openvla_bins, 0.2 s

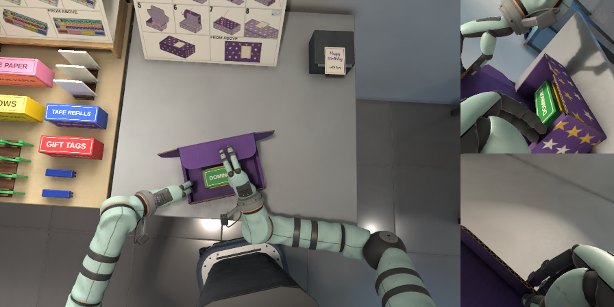R -10 1 793, -35 -83 44, -10 -44 -89, 1, tips 14 38 102, 21 50 106, 3 52 107. L -136 104 889, 13 -4 99, -89 43 14, 30, tips 13 -18 104, 18 -60 105, 3 -61 105. Base. Camera 1745, 0 -19 -98

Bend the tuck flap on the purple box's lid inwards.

128 128 129 131 127 127 0 128 128 128 128 128 128 128 128 128 128 128 128 128 128 128 98 128 128 128 128 128 128 128 129 127 128 128 128
